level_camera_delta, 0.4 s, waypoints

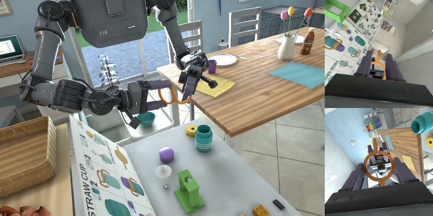R -28 343 582, 87 20 44, -27 96 10, 71. L 48 362 597, -25 6 -97, 25 -96 -12, 35. Camera 651, -6 56 82, 99 10 0

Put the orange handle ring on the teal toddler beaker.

R530534512453487504490 L523517544521502459537
